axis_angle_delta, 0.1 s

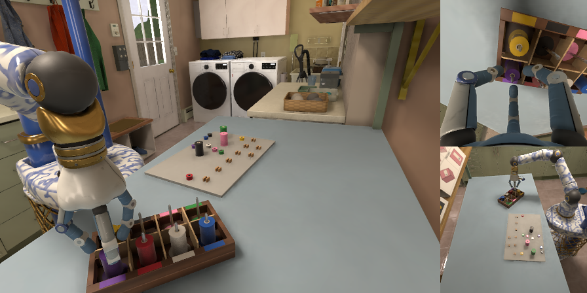R 545 -186 77, 1 -2 -100, 77 64 0, 39, tips 0 -28 146, 23 13 146, -24 14 146. Base. Camera 876 -316 365, -55 74 -39, 81 58 -5

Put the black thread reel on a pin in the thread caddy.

position: -1.3 3.0 2.5; rotation: -0.07 0.18 0.98 2.6; gripper: 4.5; thumb: 0.0 -0.2 0.0; index: 0.4 0.2 0.1; middle: -0.3 0.2 0.1
base: 0.0 0.0 0.0
